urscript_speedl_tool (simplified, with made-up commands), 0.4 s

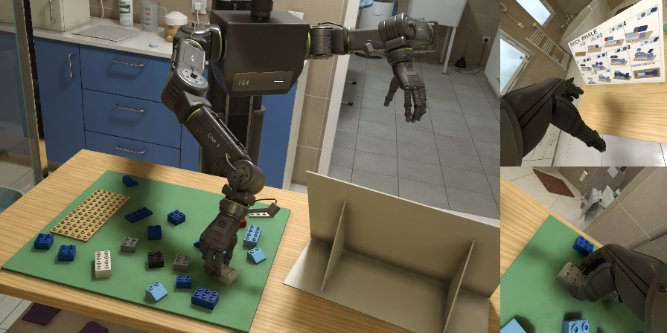R 2 711 860, -1 100 0, -51 0 -86, 28, tips 13 17 105, 20 58 106, 5 58 106, -8 34 56, -18 33 50. L 413 439 1183, 0 100 0, -36 0 93, 81, tips 13 10 103, 18 -89 104, 3 -90 105, -11 -90 102, -24 -88 86. Base. Camera 742, 4 47 88, 100 -9 0

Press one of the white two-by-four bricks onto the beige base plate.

right: speedl(in_tool([-0.002, 0.000, -0.009, 0.00, 0.00, 0.00]), a=5)
right: rq_move(220)
right: set_thumb([0.007, 0.068, -0.029])
right: set_index([-0.005, -0.032, -0.014])
right: set_middle([-0.002, -0.031, -0.016])
right: set_ring([0.001, 0.000, -0.009])
right: set_little([0.002, 0.000, -0.006])
left: speedl(in_tool([0.000, 0.000, 0.000, 0.00, 0.00, 0.00]), a=5)
left: rq_move(0)
left: set_thumb([0.000, 0.000, 0.000])
left: set_index([0.000, 0.000, 0.000])
left: set_middle([0.000, 0.000, 0.000])
left: set_ring([0.000, 0.000, 0.000])
left: set_little([0.000, 0.000, 0.000])
set_base([0.000, 0.000, 0.000])
